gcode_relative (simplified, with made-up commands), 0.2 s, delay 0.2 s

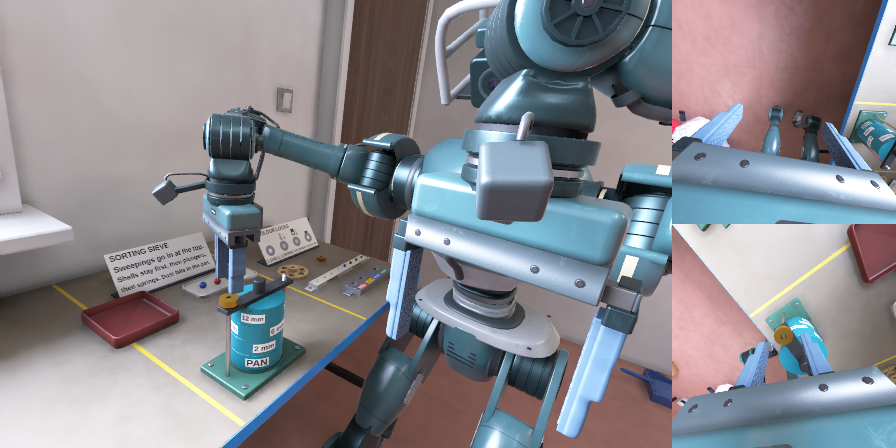R 415 -229 193, 0 0 -100, -19 -98 0, 46. L 457 150 291, 0 0 -100, 0 -100 0, 110. Base. Camera 685 210 439, -72 -63 -28, -67 73 10

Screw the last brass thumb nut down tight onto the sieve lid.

T1 G91 G1 X-24.6 Y-25.3 Z-1.9 A0.0 B0.0 C7.2 S53.6
